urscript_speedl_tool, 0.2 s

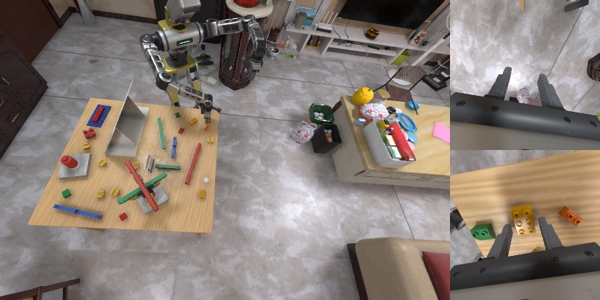R -1 1150 876, 0 100 0, 4 0 -100, 48. L 281 846 1032, 0 100 0, -5 0 100, 47. Base. Camera 1174, 10 88 47, 99 -12 0

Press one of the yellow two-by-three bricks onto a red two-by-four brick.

speedl(in_tool([-0.003, -0.001, 0.030, 0.00, 0.00, 0.00]), a=5) # right
rq_move(145) # right
speedl(in_tool([0.000, 0.000, 0.000, 0.00, 0.00, 0.00]), a=5) # left
rq_move(145) # left
set_base([0.000, 0.000, 0.00])
